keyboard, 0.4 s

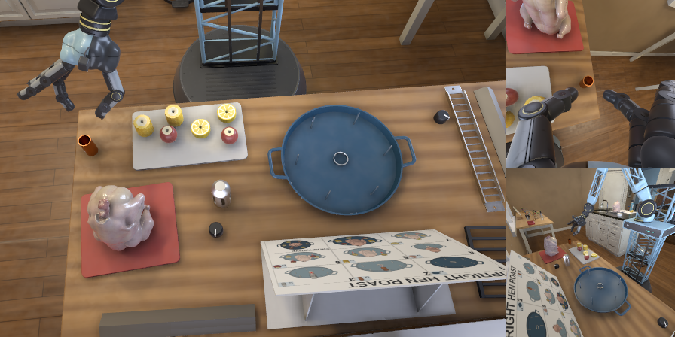R -359 806 504, -29 80 -53, -95 -29 10, 45, tips 0 -35 176, 30 120 161, 0 33 178, -30 120 161. Camera 949, 3 92 40, 100 -3 0

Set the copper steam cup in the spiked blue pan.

> a19 f30 s30 k17 e21 l9
